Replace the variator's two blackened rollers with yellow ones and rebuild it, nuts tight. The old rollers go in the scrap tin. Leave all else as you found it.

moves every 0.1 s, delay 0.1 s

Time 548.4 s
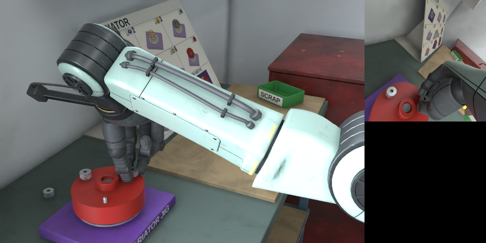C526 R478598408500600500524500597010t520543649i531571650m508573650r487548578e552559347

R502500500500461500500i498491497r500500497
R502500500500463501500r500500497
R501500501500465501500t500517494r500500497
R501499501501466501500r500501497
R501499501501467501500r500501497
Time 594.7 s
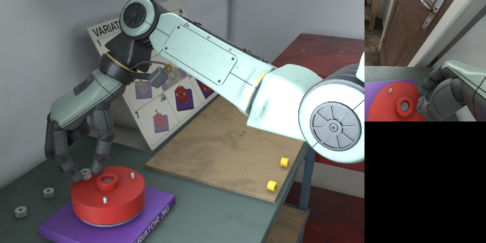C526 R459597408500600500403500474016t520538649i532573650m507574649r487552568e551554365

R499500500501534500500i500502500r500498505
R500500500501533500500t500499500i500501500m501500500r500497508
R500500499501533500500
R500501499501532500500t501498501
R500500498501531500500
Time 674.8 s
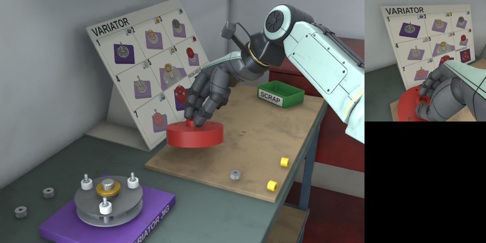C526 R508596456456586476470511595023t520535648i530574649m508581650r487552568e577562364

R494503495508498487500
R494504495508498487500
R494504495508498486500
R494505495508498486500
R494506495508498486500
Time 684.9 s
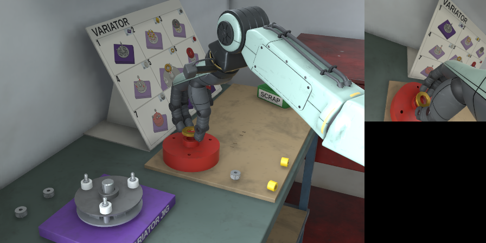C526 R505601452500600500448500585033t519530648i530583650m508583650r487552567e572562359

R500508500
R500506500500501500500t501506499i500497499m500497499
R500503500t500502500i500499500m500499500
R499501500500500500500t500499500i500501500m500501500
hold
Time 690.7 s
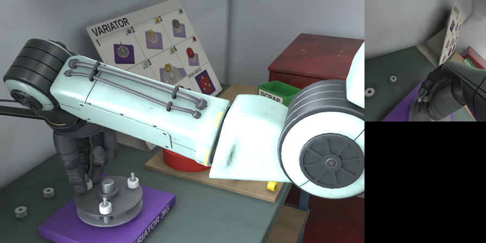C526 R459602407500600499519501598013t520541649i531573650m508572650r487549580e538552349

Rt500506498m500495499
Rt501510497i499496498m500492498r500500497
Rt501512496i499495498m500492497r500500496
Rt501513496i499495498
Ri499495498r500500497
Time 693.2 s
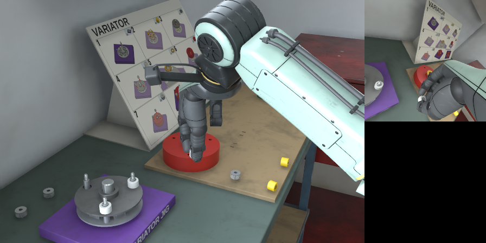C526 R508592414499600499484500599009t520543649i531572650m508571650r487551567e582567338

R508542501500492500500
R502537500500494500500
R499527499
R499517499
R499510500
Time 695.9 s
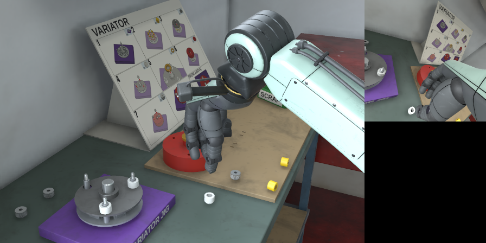C526 R509593414499600501468499595026t519533649i531578650m508578650r487548579e585567336

R452492490
R453499491500498500500
R459505492
R468509493500498501500
R480512495
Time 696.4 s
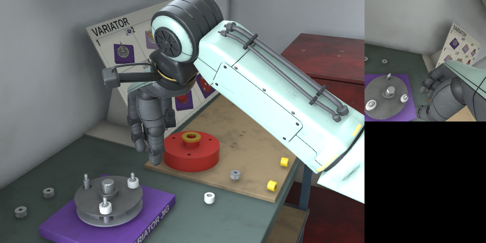C526 R485589409501600500465500594026t519533649i531578650m508578650r487548579e569565344

R489512498500499501500
R496508499
hold
hold
hold
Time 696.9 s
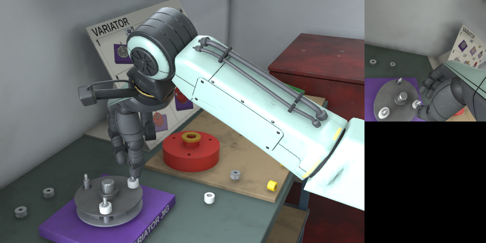C526 R479594408500600500463500593026t519533649i531578650m508578650r487548579e567564344

R500503500
R500507500
R501513500
R500516500
R500515500
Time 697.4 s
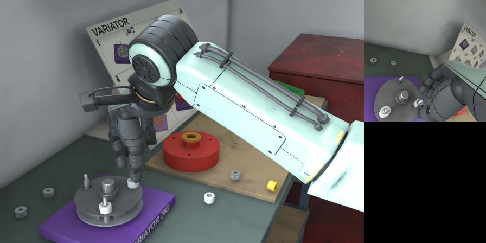C526 R479597408500600500463500593026t519533649i531578650m508578650r487548579e568564344

R500512500
R500507500
R500502500
hold
Rt500504500i500497500m500496500
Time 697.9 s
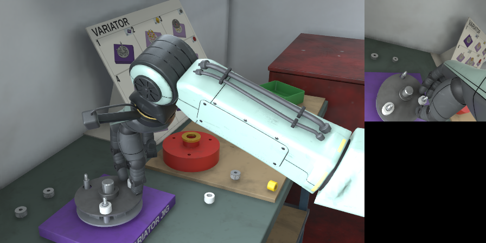C526 R479602408500600500463500593026t519533649i531578650m508578650r487548579e569565343

Rt500506500i500496500m500495500
Ri500496500m500495500
Rt500506500i500496500m500495500
Rt500506500i500496500m500495500
Ri500496500m500499499
Rt500506499i500495500m500500499
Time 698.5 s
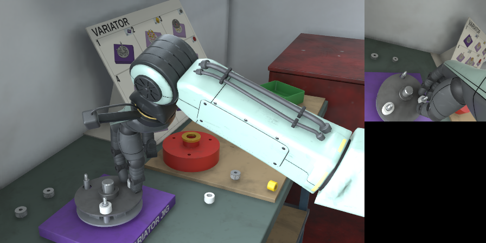C526 R479602408500600500463500593014t519540649i531573650m508572651r487548579e569565343

Rt500504499i499499500m500497499
Rt501508498i499498499m500494499r500500499
Rt501512496i498496498m499492497r500500496
Rt502514496i499494498m499492497
Ri499494498m499492497r500500496
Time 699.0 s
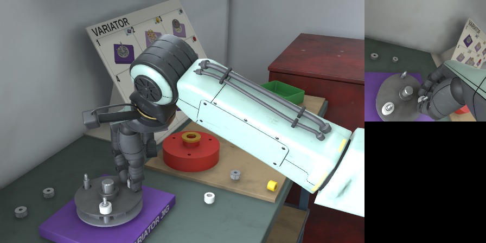C526 R479602408500600500463500593010t519542649i531571650m508571650r487548578e569565343

Rt501513496r500500497
Rr500500497
Rr500501497
R500496500
R500487500m500493497r500501497
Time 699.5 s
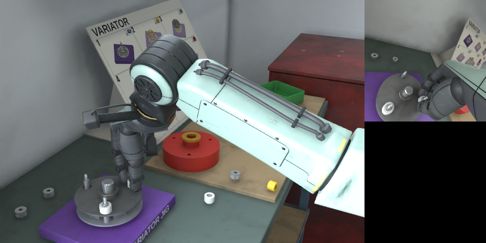C526 R479602408500600500463500593009t520543649i531571650m508570650r487549572e569565343

R499477500
R500471500r500501497
R507473504500497500500
R519482512499494499500
R531491520499492499500t500513496r500501499
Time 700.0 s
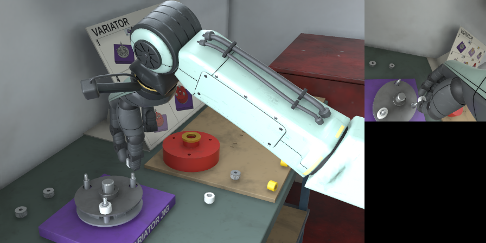C526 R480591409499600501461499592009t520543649i531571650m508571650r487550568e567564344

R539496524500491500500
R542499526500490500500
R542500526500490500500
R542500526500491500500
R542500527501491500500
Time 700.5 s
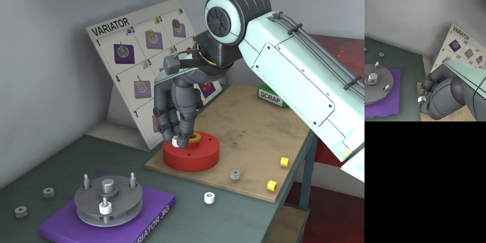C526 R501588421500600499445500584009t519543649i531571650m508571650r487551568e577566344

R542501527501491499500
R542501526500490499500
R541503526500490499500
R540509525500489500500
R534520521500488500500
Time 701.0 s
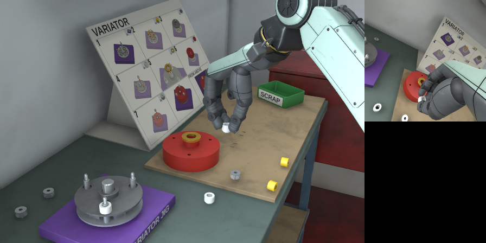C526 R524589436500600500431500572009t519543649i531571650m508571650r487551568e582566347

R524533515500489499500
R514539509501490499500
R505537503501491499500
R501530500500494500500
R500520500500498500500
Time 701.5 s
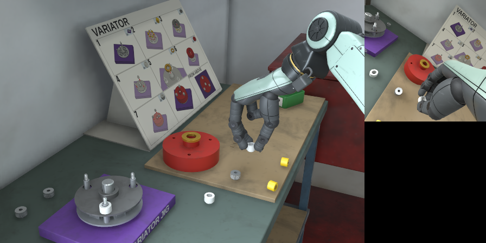C526 R536606443500600500417500556009t519543649i531571650m508571650r487551568e585566349

R500513500
R500509499
R500505499t500506498i499497499m500496499
Rt499500500i500499500m500499500
R500501500t500499500i500501500m500501500
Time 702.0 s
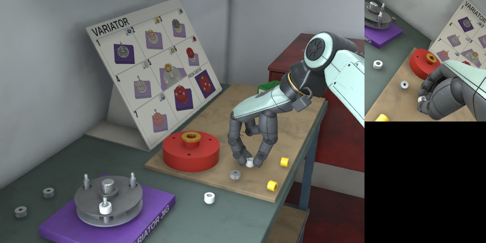C526 R536613443500600500416500554009t519542649i531571650m508571650r487551568e585566348

R500501500
Rt500500499i500502500m500502500
Rt500499500i500502500
Rt500495500i500506500m500506500r500500501
Rt500492500i500508500m500508499r500498506
Rt500494500i500506500m500506499r500499506
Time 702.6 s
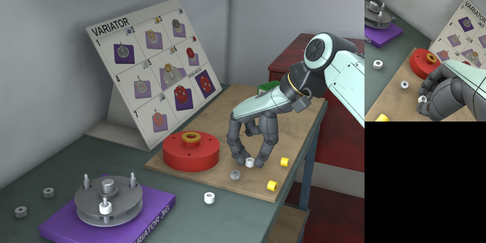C526 R536613443500600500416500554016t519539649i531574650m508574651r487551568e585566348

Ri500502500m500502500r500499506
Ri500499500r500499506
Rr500499505
Rr500499504
hold
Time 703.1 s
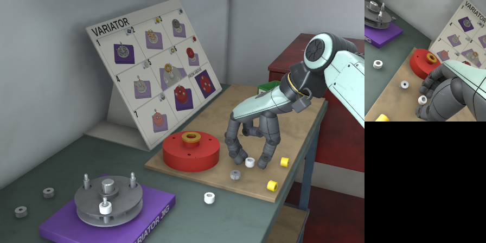C526 R536613443500600500416500554027t519533649i531579650m508579650r487549577e585566348

hold
R500489500r500500501
R500477500500499500500
R499468499500496500500
R497463498500492500500
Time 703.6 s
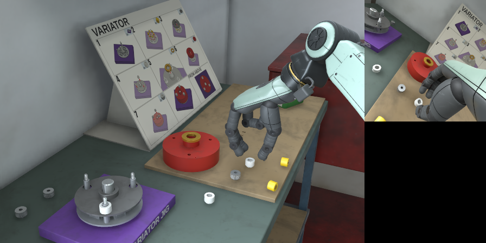C526 R536607443500600500415500553027t519533649i531579650m508579650r487549580e585566349

R490460492500489500500
R480463485499486500500
R470474477499486500500
R463487470499487500500
R460496467499488500500
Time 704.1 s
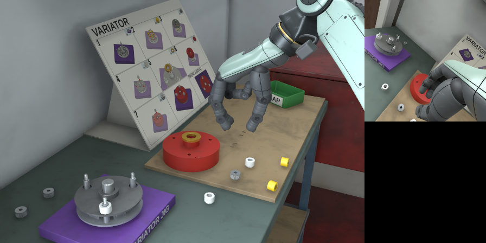C526 R525589435500600501406500533027t519533649i531579650m508579650r487549580e582565355

R460498468499488500500
R460500468499489500500
R460501468499489501500
R460500467500489501500
R459499467500489501500
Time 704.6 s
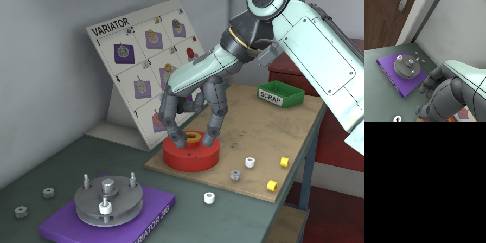C526 R503588417501600500401501512027t519533649i531579650m508579650r487549580e577565353

R459500468499489501500
R459500468499488501500
R460501468499488501500
R462502470500489501500
R467505473500490501500
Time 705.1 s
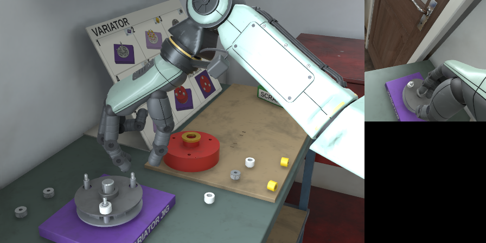C526 R481588399501600500401501490027t519533649i531579650m508579650r487549580e569563353

R473508478499491501500
R482511486499493501500
R491513493500495501500
R496508497500497501500
hold
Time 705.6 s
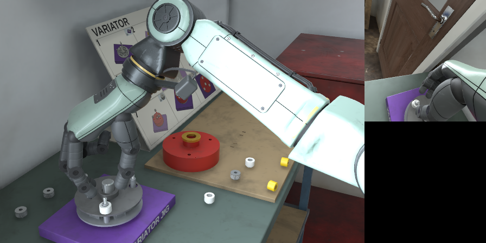C526 R470594391501600500403501476027t519533649i531579650m508579650r487549580e563562353

R500500500
hold
hold
R500503500
R500507500
R500513500
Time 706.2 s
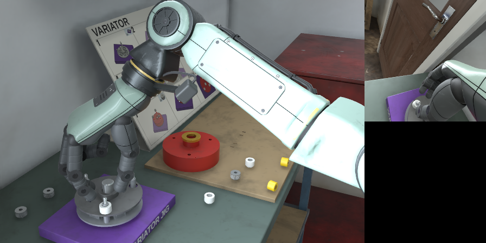C526 R470595391500600500403500476027t519533649i531579650m508579650r487549580e563562353

R500516500
R500516500
R500513500
R501507500
hold
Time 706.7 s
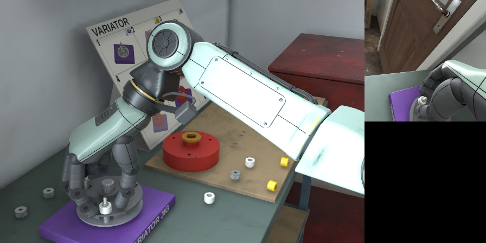C526 R470602391500600500403500476027t519533649i531579650m508579650r487549580e564562352

hold
Rt500502500i500499500m500498500
Rt500505500i500495500m500494500
hold
Rt500506500i500495500m500494500
Rt500506500i500495500m500494500
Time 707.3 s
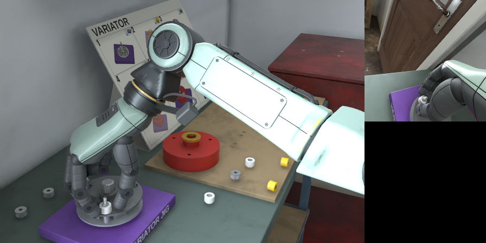C526 R470602391500600500403500476018t519537649i531574650m508574650r487549580e565563352

Rt500505500i500495500m500494500
Rt500506499i500495500m500500499
Rt500502499i500499500m500498499
Rt501507498i499498499m500496498r500500499
Rt501511497i499496498m500492497r500500496
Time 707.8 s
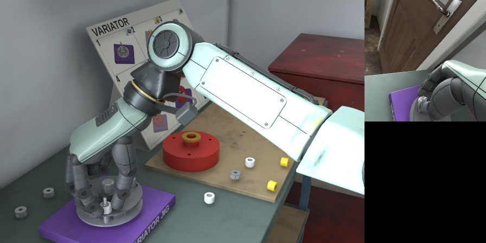C526 R470602391500600500403500476012t519540649i531570650m508572650r487549580e565563352

Rt502515496i499494498m500491497
Ri499494498r500500496
Rr500500497
Rt501513496r500500497
Rr500500497
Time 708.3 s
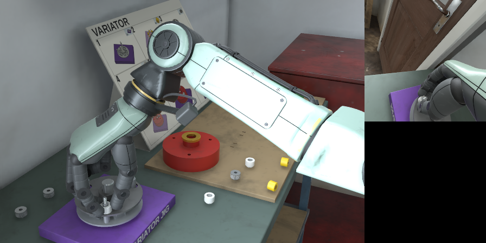C526 R470602391500600500403500476009t520542649i531570650m508570651r487549574e565563352

R500499500r500501497
R500492500
R499482500m499492496r500501497
R499474500
R502470502r500501497
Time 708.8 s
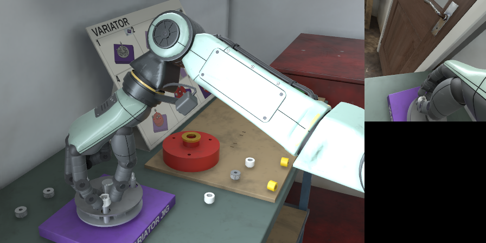C526 R470597391500600500403500476009t520542649i531570650m508570650r487550570e564562352

R512477511500504500500t501512496m500493497
R523487523499508500500t501513496r500502498
R533494532499509500500
R537498536500509500500
R539500536500509499500m500492497
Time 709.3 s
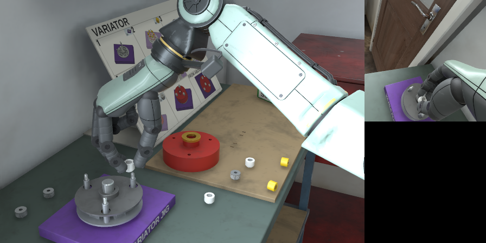C526 R481588402499600500401499487009t520542649i531570650m508570650r487552567e567562354

R538500536500510499500
R538501537500510499500
R538501537500509499500
R538500537501509499500
R538500537501510499500
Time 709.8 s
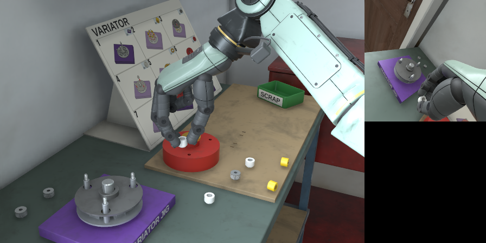C526 R503588422499600499400499505009t520542649i531570650m509571651r487552567e574563357

R538501537500510499500
R539501537500510499500
R538500537501510499500
R538500537501509499500
R537504537501510499500
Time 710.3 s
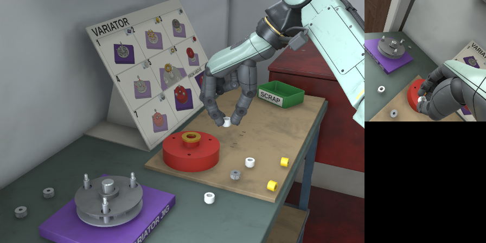C526 R524588442499600500403500524009t520542649i531570650m509571651r487552567e579562363

R536511535501511499500
R529525527500512499500
R519537519500512500500
R509541509501510500500
R503538503502507499500
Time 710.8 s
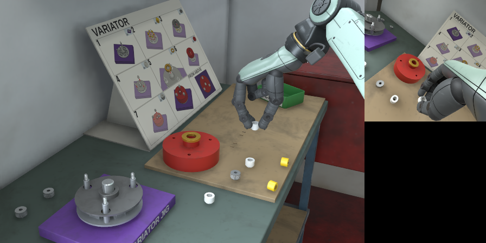C526 R540601457499600499410500544009t520542649i531570650m509571651r487552567e583561367

R500528499501504499500
R499518499
R499512499
R499508500501500500500t501510497i499496498m499494497
Rt500503499i500499499m500498499
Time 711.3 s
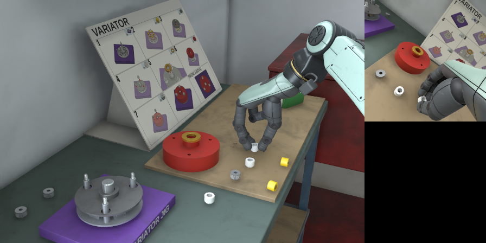C526 R540613458500600499412500548009t520542649i531570650m509571651r487552567e584562364

Rt500499500i500501500m500501500
R500500499
Rt500499500i500501500m500501500
Ri500501500m500501500
Rt500497500i500503500m500503500
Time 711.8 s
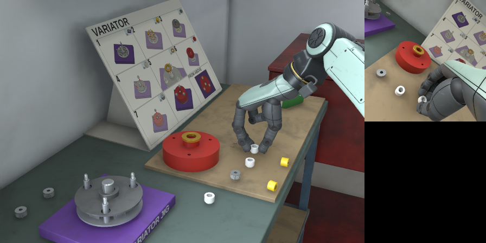C526 R540613457500600500412500548013t519540649i531571650m508572651r487552567e584563363

Rt500493499i500507500m500508499r500498504
Rt500493500r500497507
Rt500496500m500504499r500497509
Rr500498507
Ri499500500m500499500r500499505
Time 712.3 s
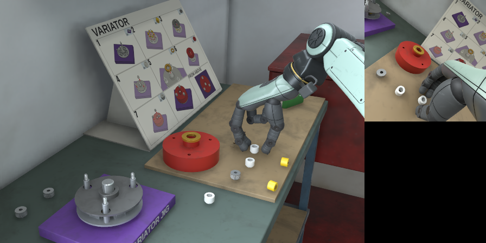C526 R540613457500600500412500548027t519533649i531578650m508580650r487549575e584563363

Rr500500503
Rr500500502
hold
R500499500r500500501
R500493500
R500486500
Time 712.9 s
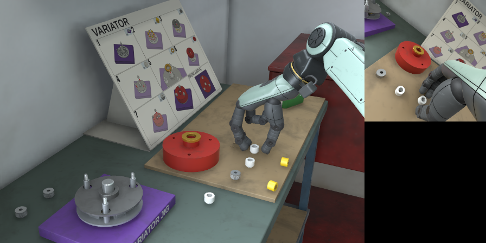C526 R540613457500600500412500548026t519533649i530578650m508579650r487548579e584563363

R500479500
R500474500
R500475500
R500480500
R500489500
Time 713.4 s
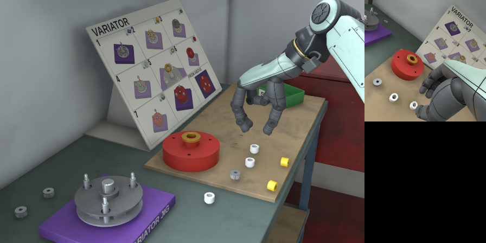C526 R540601458500600500413500548026t519533649i530578650m508579650r487548580e584562364

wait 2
Ri500501500
Rt500496501i500507502m499496497
Rt500482503i497522504m498482483
Rt500466501i495534501m499473461
Rt501461498i491537497m500479449
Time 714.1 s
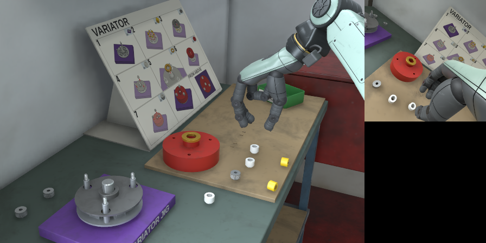C526 R540599458500600500412500548033t519528650i530587652m507572645r487548580e584562365

Rt500470496i493526495m501491463
Rt500484497i494513497
Rm501500494
Rm500501495
Rm500501496
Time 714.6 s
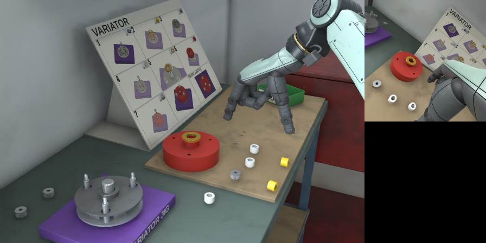C526 R540599458500600500412500548082t519487648i520624648m508551594r487548580e584562365

R500499500i500496501
R498492499500501500500t500504501i500490502
R496482497500503500500t500507501i500487501
R489478491500505500500t500510501i500487501
R481479484500506500500t500511500i500489500
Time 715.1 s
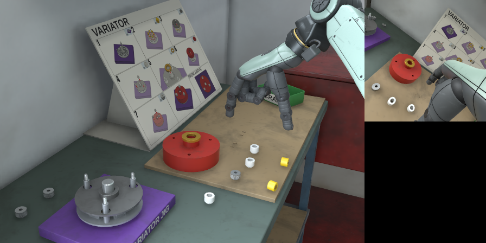C526 R539595457500600500414500550074t519491648i520615650m508552590r487548580e583562365

R475485480500506500500t500511500i500489498
R472493478500505500500t500511500i500489492
R471498478500505500500t500510500i501489487
R471500477500505501500t500510495i502491484
R470500477500504501500t501511487i502491488
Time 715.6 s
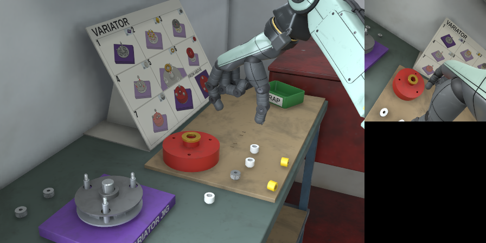C526 R526588447500600500420500560047t519507649i520596642m508552590r487548580e580564358

R470499477500504501500t502510484i501497494
R471500477500505500500t502509485i501496498
R471500477500505500500t501504491
R471500476500504501500t500504496
R471500477500504501500i500499500
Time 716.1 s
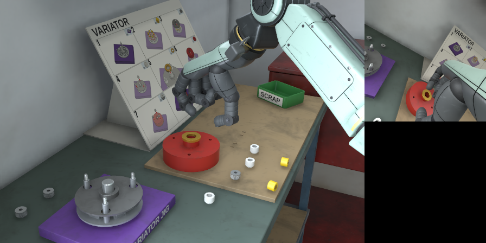C526 R509588434500600500426500567027t522523630i523587630m508552590r487548580e578565351

R471500477500505501500t500503500
R471500477500505500500t500499501i500499500
R471500477500504500500t501502500i499500500
R470500477500504501500
R470500477500505501500i500501500
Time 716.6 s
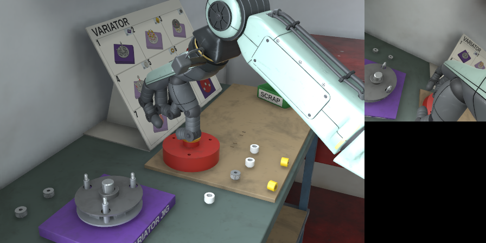C526 R493588421500600501432499573025t522525630i522585630m508552590r487548580e574565347

R471500477500505500500
R472501477500504500500
R471503477500505501500
R473509480500505501500
R478516483500505500500
